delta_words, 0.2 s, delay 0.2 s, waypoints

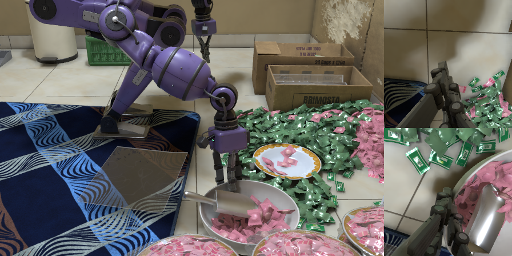R 105 652 896, 9 97 -24, 30 -25 -92, 2. L 60 529 1665, 9 100 2, 96 -9 26, 0. Camera 745, 0 47 88, 100 0 0

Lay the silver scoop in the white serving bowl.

R left 31 up 1 near 35 tipnear 1 ccw 24 close 2 L right 0 cw 1
